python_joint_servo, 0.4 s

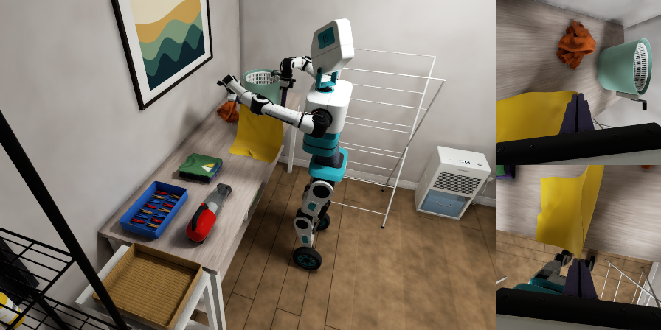R joints 100 47 -72 127 113 -95 82, 317 -127 245, 0 18 -98, 4 -98 -18, 2. L joints 100 1 -97 41 -47 69 35, 601 -112 238, 1 -63 -78, 1 -77 63, 2. Torso joints 402. Base. Camera -74 1512 1111, 28 -73 -62, -93 -36 0
right.servo_j([1.741, 0.827, -1.250, 2.224, 1.966, -1.666, 1.429])
right.gripper.move(0.002)
left.servo_j([1.744, 0.015, -1.689, 0.708, -0.825, 1.201, 0.611])
left.gripper.move(0.002)
torso.move(0.402)
base.move(0.000, 0.000, 0.000)

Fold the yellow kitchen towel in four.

right.servo_j([1.740, 0.752, -1.268, 2.219, 1.941, -1.640, 1.491])
right.gripper.move(0.000)
left.servo_j([1.753, 0.078, -1.702, 0.788, -0.840, 1.199, 0.626])
left.gripper.move(0.000)
